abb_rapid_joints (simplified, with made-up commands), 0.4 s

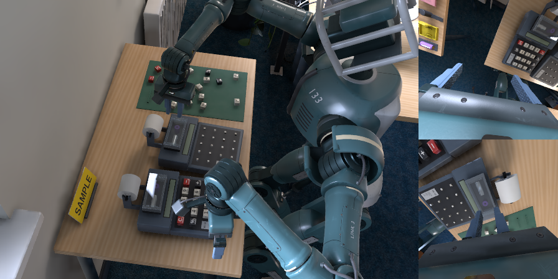R joints 102 16 -105 83 -77 80 -14, 493 -36 938, 1 0 -100, 98 -19 1, 26. L joints 117 85 -89 116 -75 113 -138, 328 402 1066, 0 0 -100, 15 -99 0, 110. Torso joints 356. Base. Camera 353 848 1963, 2 -61 -79, -99 -11 7
T_ROB_R: MoveAbsJ [102.5,15.9,-104.9,83.4,-77.0,80.4,-14.1], v10, fine, tool0;
T_ROB_R: g_MoveTo 26.2;
T_ROB_L: MoveAbsJ [116.5,85.5,-89.2,115.9,-75.1,113.4,-137.9], v10, fine, tool0;
T_ROB_L: g_MoveTo 110.0;
Set_torso [355.6];
Set_base [0.0,0.0,0.0];

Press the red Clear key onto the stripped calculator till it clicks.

T_ROB_R: MoveAbsJ [102.5,27.6,-108.5,81.8,-77.3,79.5,9.4], v300, fine, tool0;
Set_base [-0.1,-0.1,0.0];
